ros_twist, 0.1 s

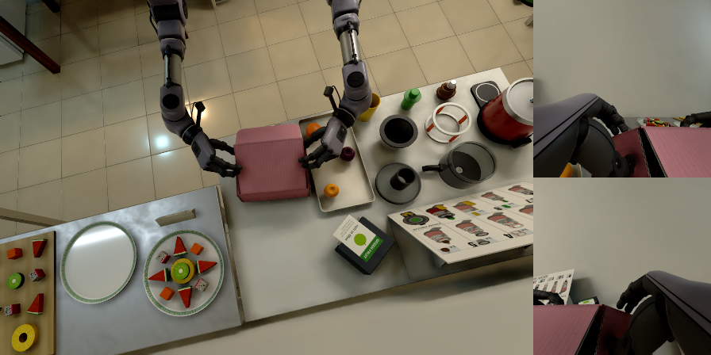R 435 -97 138, 25 82 -52, 91 -1 42, 43, tips 14 19 124, 23 75 125, 5 79 125, -11 41 61, -27 38 55. L 435 95 138, 24 -82 -52, -91 1 -42, 36, tips 14 -25 123, 23 -71 124, 5 -80 125, -11 -40 62, -27 -37 56. Base. Camera 750 48 938, -31 -7 -95, 7 99 -10

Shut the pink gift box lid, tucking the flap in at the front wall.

right_twist: {linear: {x: 0.027, y: -0.115, z: 0.039}, angular: {x: 0.02, y: 0.13, z: 0.00}}
right_gripper: {position: 0.044}
right_thumb: {thumb_x: 0.000, thumb_y: 0.000, thumb_z: 0.000}
right_index: {index_x: 0.000, index_y: 0.000, index_z: 0.000}
right_middle: {middle_x: 0.000, middle_y: 0.000, middle_z: 0.000}
right_ring: {ring_x: -0.001, ring_y: -0.002, ring_z: 0.017}
right_little: {little_x: 0.000, little_y: 0.000, little_z: 0.000}
left_twist: {linear: {x: 0.033, y: 0.113, z: 0.047}, angular: {x: 0.01, y: 0.11, z: -0.01}}
left_gripper: {position: 0.037}
left_thumb: {thumb_x: -0.004, thumb_y: 0.013, thumb_z: 0.004}
left_index: {index_x: 0.000, index_y: 0.000, index_z: 0.000}
left_middle: {middle_x: 0.000, middle_y: 0.000, middle_z: 0.000}
left_ring: {ring_x: 0.000, ring_y: 0.000, ring_z: 0.000}
left_little: {little_x: 0.000, little_y: 0.000, little_z: 0.000}
cmd_vel: {linear: {x: 0.000, y: 0.000}, angular: {z: 0.00}}
